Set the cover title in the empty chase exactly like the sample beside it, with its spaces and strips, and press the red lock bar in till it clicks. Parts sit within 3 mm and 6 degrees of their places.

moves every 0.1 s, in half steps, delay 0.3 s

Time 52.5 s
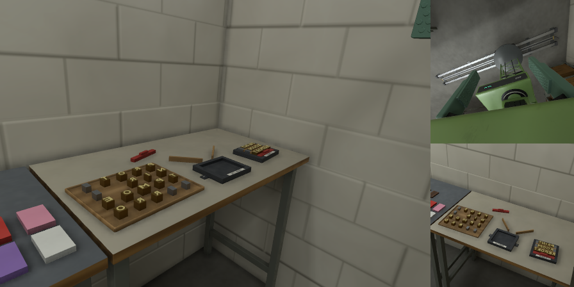C517 R516491276500600500576500565104e563338220

hold
B500498500
B500492500
B500483500
B500474500
B500466500
B500459500
B500453500
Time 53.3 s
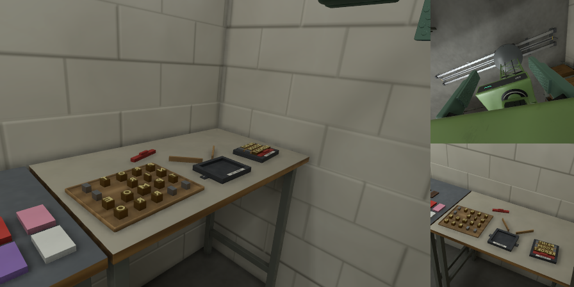C517 R521491281501600500576500565104e568338225

B500448500
B500444500
B499440500
B499437500
B500436501
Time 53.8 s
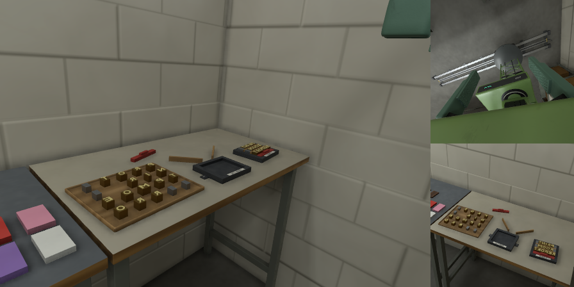C517 R539491301501600500576500565104e586338245

B500436501
B500437500
B500438500
B500441500
B500445500
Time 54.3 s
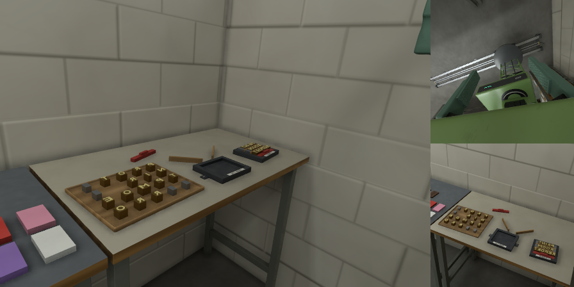C517 R563491327500600500576500566104e610338271

B499450500
B499456500
B500463500
B500470500
B500478500
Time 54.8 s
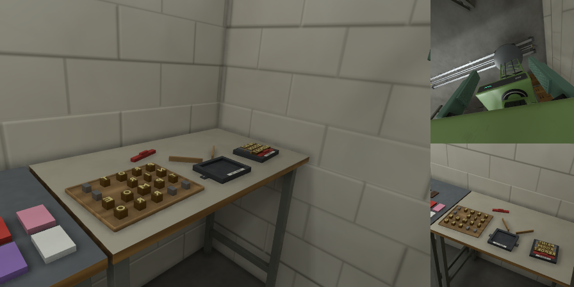C517 R583491349500600500576500566104e630338293

B500486500
hold
hold
hold
hold
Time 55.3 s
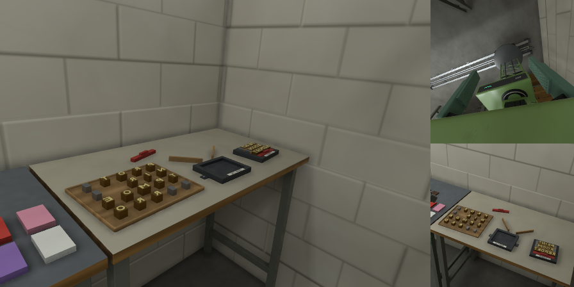C517 R590491357500600500576500566104e637338301

hold
hold
R489508507500494500460
R475516519500486500460
R452528534500478500460
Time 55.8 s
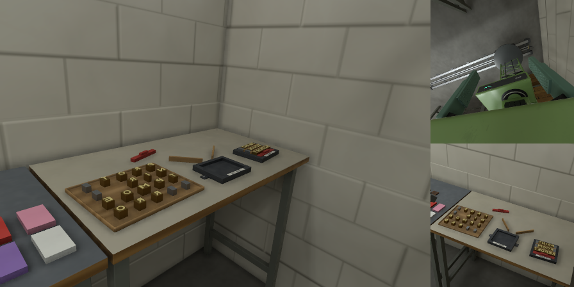C517 R589491356500600500576500566104e637338301

R436540544500474500460
R427546551500472500460
R424548554500470500472
R423548552500470500500
R422550554501470503500
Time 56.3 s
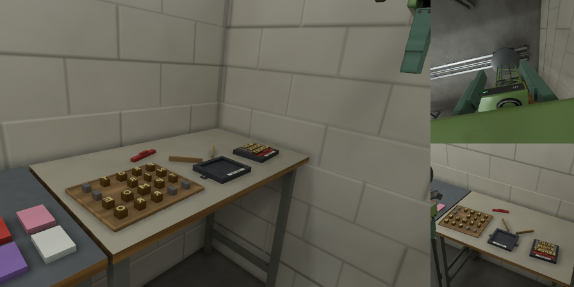C517 R576500366501600499560500580054e620341318

R422548554501470503500
R425546552500470500500
R422548554500470500500
R422550554501470503500
R424548554501470503500
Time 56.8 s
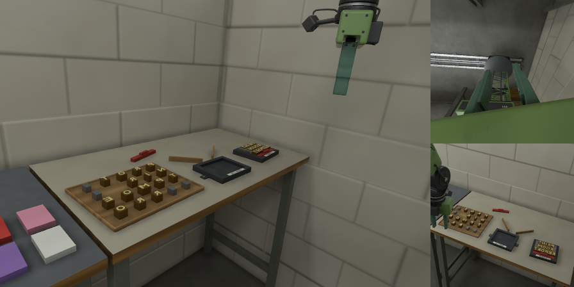C517 R554513381501600499535500594040e597351339

R424546554502472501500
R422548554502472501500
R423548552499470502500
R424548554499470502500
R424548554502470501500
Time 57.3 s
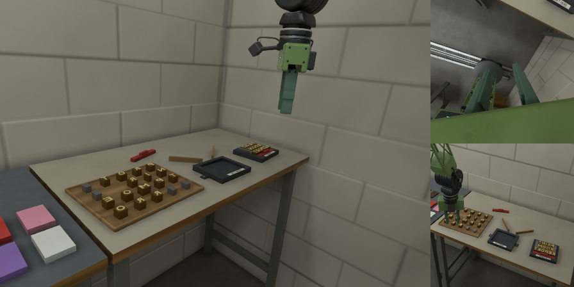C517 R533527396501600500507500600040e576364355

R423548552502470501500
R423548552501472503500
R422548554501472503500
R424548554500470500500
R424550554500470500500
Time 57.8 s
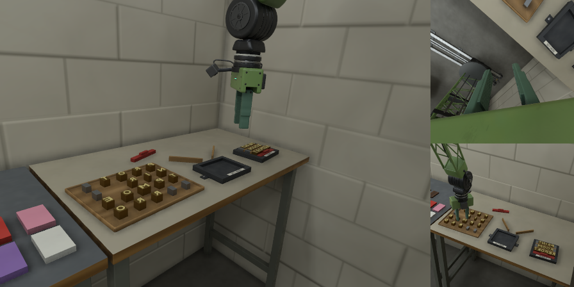C517 R511540411501600500478500598040e559380368

R425554552502470501500
R431560548501470503500
R436568544501472503500
R449580537500472500500
R459590528500470500500
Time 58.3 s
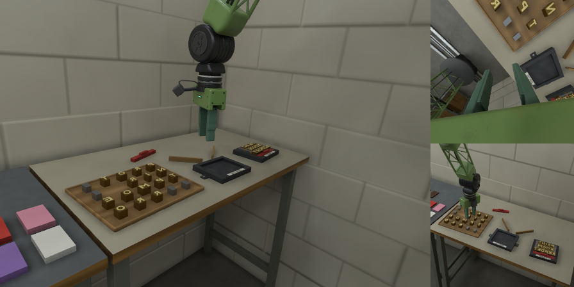C517 R491555425501600500451500587040e543400379

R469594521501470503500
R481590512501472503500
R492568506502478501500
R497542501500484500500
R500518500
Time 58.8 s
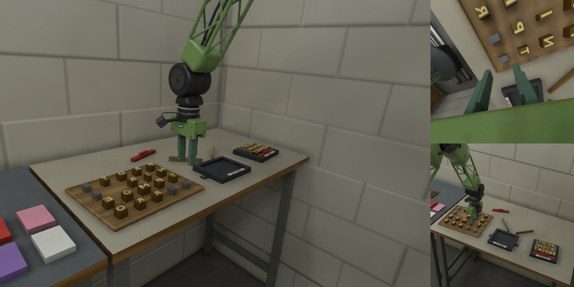C517 R480579432500600500429500570040e531422389

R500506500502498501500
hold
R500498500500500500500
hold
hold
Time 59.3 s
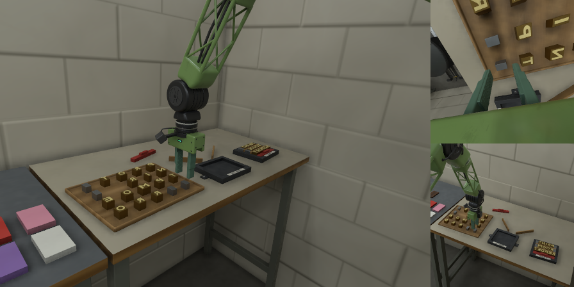C517 R480585432500600501424500564040e529426390

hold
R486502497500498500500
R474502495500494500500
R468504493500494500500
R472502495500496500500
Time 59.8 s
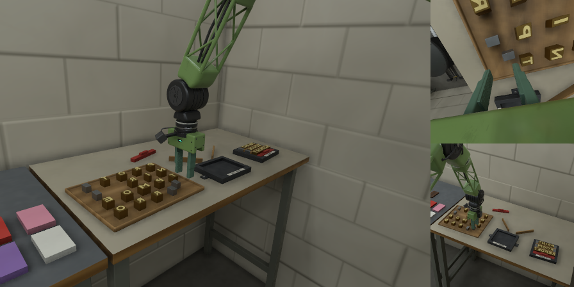C517 R479585433500600500423500564040e528426390

R484500499
R494500498500498500500
hold
R500500500
hold
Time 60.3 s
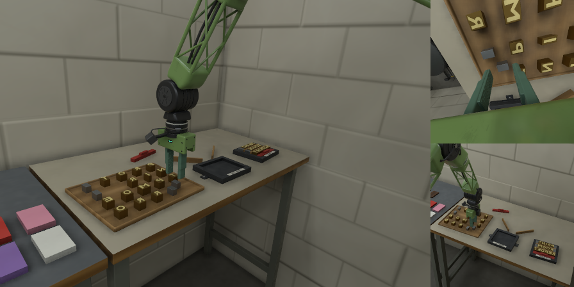C517 R473586431501600500421500561040e525429389

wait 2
R500514500
R500530500
R500536500
R500530500
R500518500
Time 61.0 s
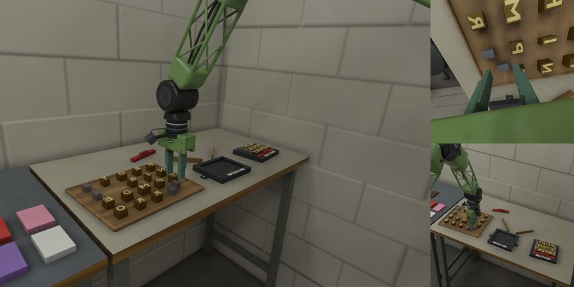C517 R473588431501600500421500561040e524431389

R500510500
hold
hold
R500500500500500500473
hold
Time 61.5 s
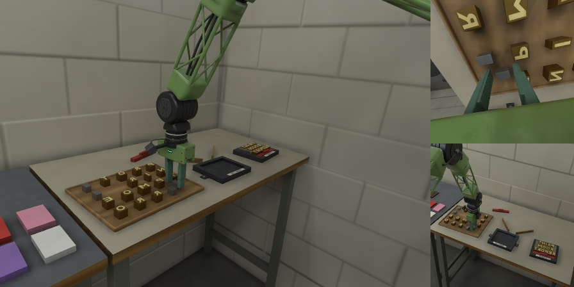C517 R473593431501600500421500561040e523434391

R500502500
hold
hold
hold
hold
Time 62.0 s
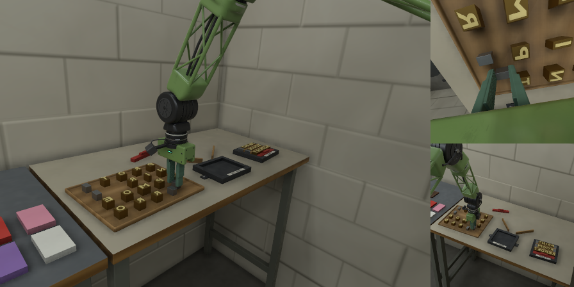C517 R473593431500600500421500561025e523434391

hold
R500488500
R499472502
R506454508500502500500
R516446522
R530460547500502500500
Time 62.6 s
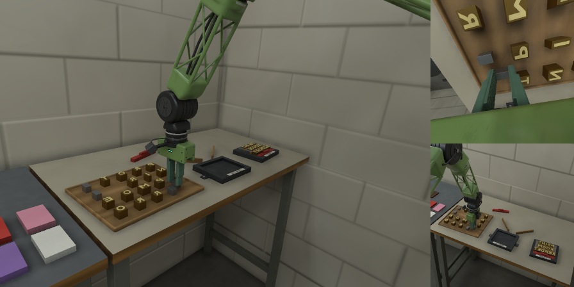C517 R473591431501600500421500561024e524432390

R544480570500502500500
R552496582500504500500
R554500584
R554500584500502500500
R554502584500502500500
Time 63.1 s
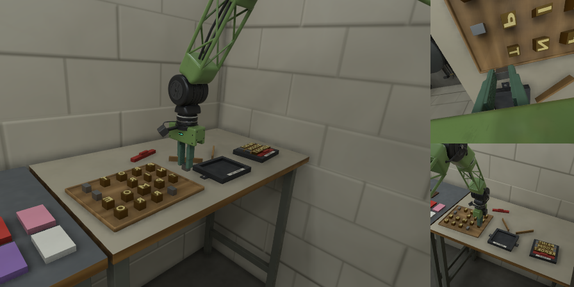C517 R482582446500600500422500563024e534428397

R554502582500504500500
R554504582
R554504584502502501500
R552504582502504501500
R551500579
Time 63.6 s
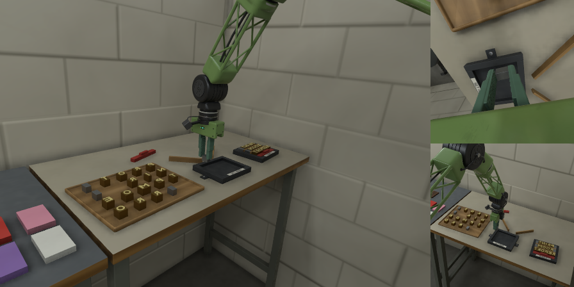C517 R497583469500600499424501565024e545432411

R547502573500504500500
R535504552
R521502532
R507498515
hold
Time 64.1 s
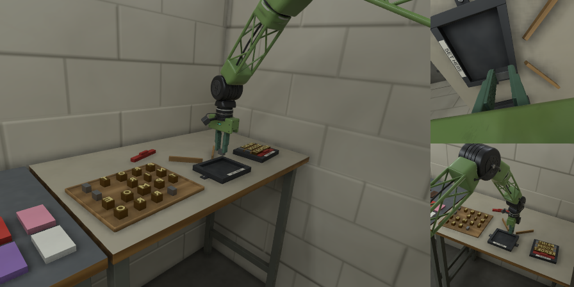C517 R510584489500600499426500567024e556438423

hold
hold
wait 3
R501512496
R502526494
R501532496
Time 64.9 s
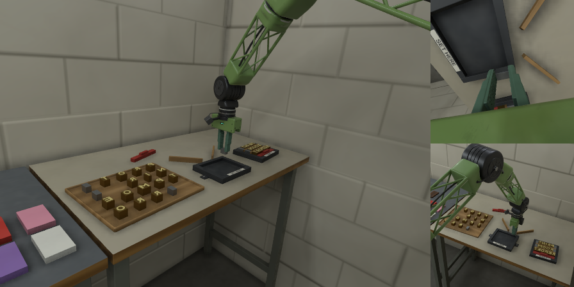C517 R511584491500600500426500567024e556438423

R502532501
R501526503
R501518504
R499508502
R499504502500500500510
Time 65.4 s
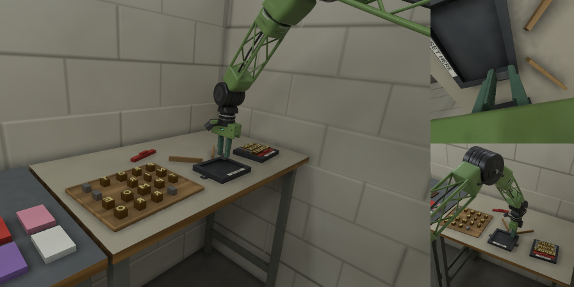C517 R512591490500600500426500567024e555443425

R500502500500500500504
hold
hold
hold
hold
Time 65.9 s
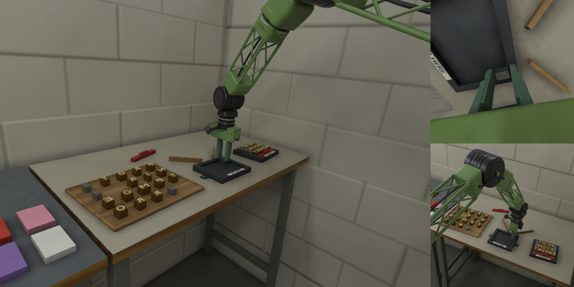C517 R512593491500600500426500567028e555444426

R500486500
R498472499
R487458494
R471454486
R443466474500498500500
R422486462500496500512
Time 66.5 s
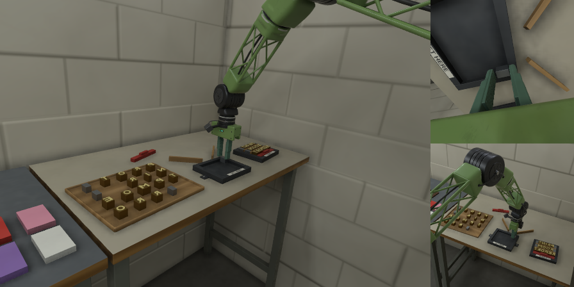C517 R511589491500600500426500567028e555441424

R411500457
R413504459500496500500
R413506459
R411506457500496500500
R411504457
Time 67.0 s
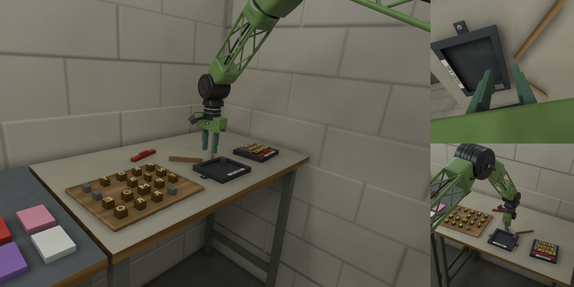C517 R495583483500600500425500566041e546440417

R411504459500498500500
R411506457500496500500
R411506457
R416504461499496502500
R424506463
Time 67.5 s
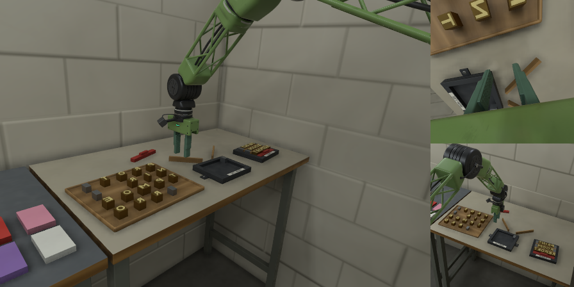C517 R468585470501600500422501563040e529448406

R444504472500498500500
R465500484502498501500
R486500493
hold
hold
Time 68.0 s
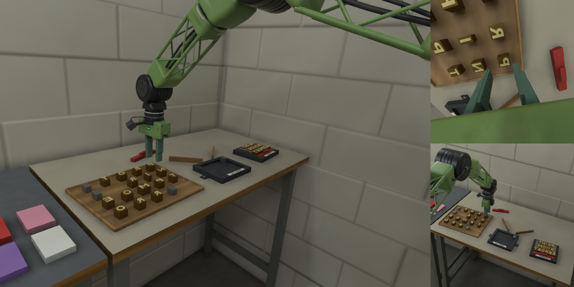C517 R448586460501600500421501561040e519455399

hold
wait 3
R497516501500502500500
R497530501500506500500
R500536500
R501528498500502500500
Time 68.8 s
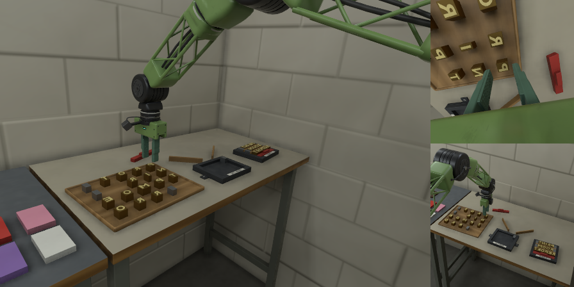C517 R447586460500600500420500561040e519456399

R500518500
R500512500
hold
R500500500
R500500500500500500473
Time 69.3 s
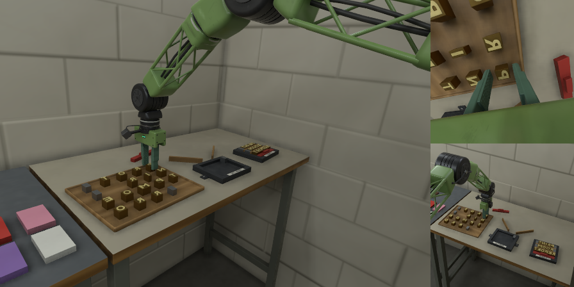C517 R447593460500600500422500563040e517461400

R500502500
hold
hold
hold
hold
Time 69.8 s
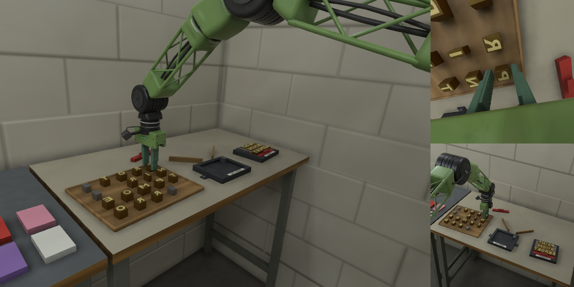C517 R447594460500600500422500563025e517461400

hold
hold
R500484500
R502468501
R516450508500502500500
R535446516
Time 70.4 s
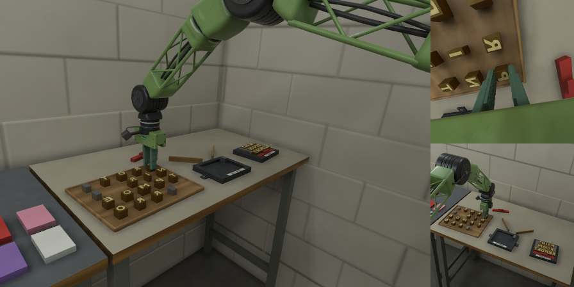C517 R447594460500600500422500563024e518460400

R562460528
R586484538500502500500
R599498545
R599500543498502499500
R598502542498504499500
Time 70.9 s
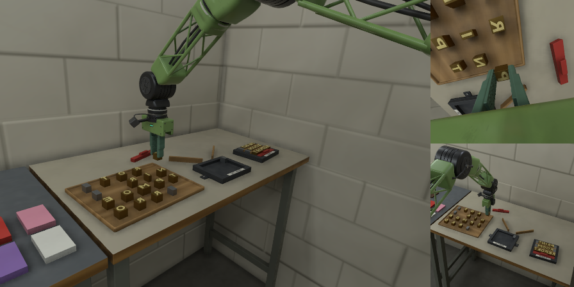C517 R457583464500600501423500564024e526448403

R598504542
R599502543501502498500
R598500542
R594504541500502500500
R588504539500504500500
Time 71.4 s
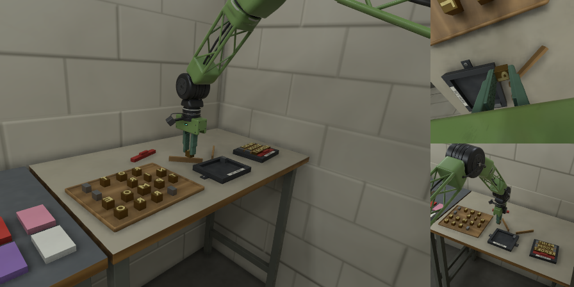C517 R485583476500600500425500566024e542440414

R566500529
R540500518
R518500508
hold
hold
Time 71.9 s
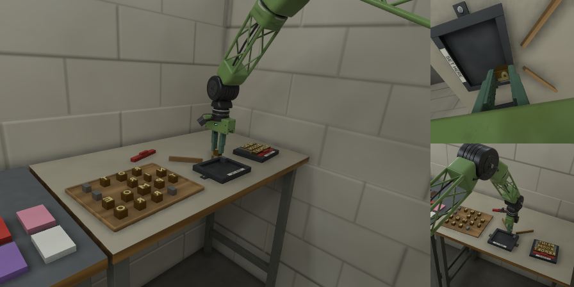C517 R507584486500600500426500567024e554437421

hold
R502512501
R502524501
R501532503
R501530503
